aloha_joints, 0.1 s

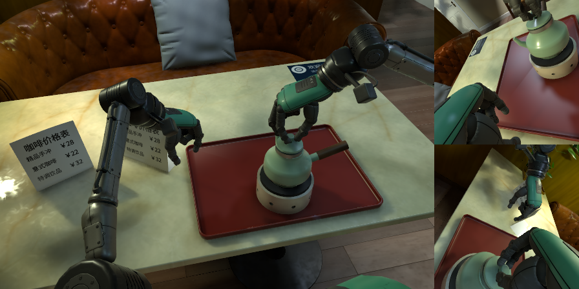R joints 91 28 -60 103 78 -78 5, 516 34 197, 3 0 -100, 44 90 1, 9, tips 15 34 124, 23 55 125, 6 59 125, -11 42 56, -22 42 51. L joints 84 50 -53 78 98 -81 -43, 611 240 139, -3 0 -100, -41 91 1, 25, tips 15 -19 125, 15 -74 126, 6 -44 74, -10 -40 66, -22 -39 59. Torso joints 149. Base. Camera 76 341 651, 70 -23 -67, -35 -94 -4
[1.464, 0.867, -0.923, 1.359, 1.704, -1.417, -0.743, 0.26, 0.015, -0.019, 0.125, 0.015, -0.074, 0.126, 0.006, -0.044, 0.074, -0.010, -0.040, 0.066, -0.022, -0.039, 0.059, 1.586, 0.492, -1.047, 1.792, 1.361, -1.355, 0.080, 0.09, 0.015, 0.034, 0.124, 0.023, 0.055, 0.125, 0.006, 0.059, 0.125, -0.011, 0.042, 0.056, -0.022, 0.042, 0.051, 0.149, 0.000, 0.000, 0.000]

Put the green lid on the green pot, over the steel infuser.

[1.464, 0.867, -0.923, 1.359, 1.704, -1.417, -0.743, 0.26, 0.015, -0.019, 0.125, 0.015, -0.074, 0.126, 0.006, -0.044, 0.075, -0.010, -0.040, 0.065, -0.021, -0.039, 0.059, 1.582, 0.494, -1.048, 1.796, 1.358, -1.352, 0.080, 0.00, 0.016, 0.047, 0.120, 0.023, 0.049, 0.122, 0.005, 0.052, 0.122, -0.011, 0.043, 0.055, -0.021, 0.041, 0.051, 0.149, 0.000, 0.000, 0.000]
